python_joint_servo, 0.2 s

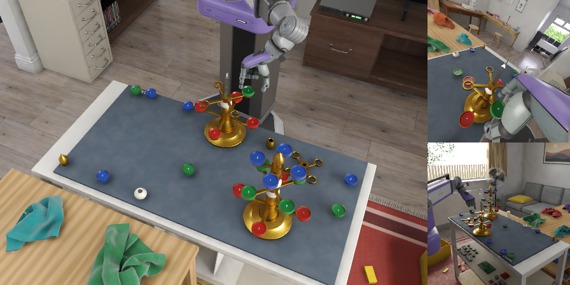R joints -51 93 53 -36 -102 122, 469 321 225, 20 11 -97, 31 -95 -4, 36, tips 15 8 122, 15 83 123, 7 35 84, -8 31 76, -18 32 68. Torso joints 686. Base. Camera 1427 774 1163, -56 -35 -76, -53 85 0
arm.servo_j([-0.886, 1.622, 0.053, -0.633, -1.779, 2.127])
arm.gripper.move(0.036)
arm.move_thumb(0.015, 0.008, 0.122)
arm.move_index(0.015, 0.083, 0.123)
arm.move_middle(0.007, 0.035, 0.084)
arm.move_ring(-0.008, 0.031, 0.076)
arm.move_little(-0.018, 0.032, 0.068)
torso.move(0.686)
base.move(0.000, 0.000, 0.000)

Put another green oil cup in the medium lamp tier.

arm.servo_j([-0.935, 1.625, 0.084, -0.676, -1.648, 2.068])
arm.gripper.move(0.039)
arm.move_index(0.015, 0.085, 0.123)
arm.move_middle(0.006, 0.036, 0.086)
arm.move_ring(-0.009, 0.032, 0.077)
arm.move_little(-0.018, 0.032, 0.069)
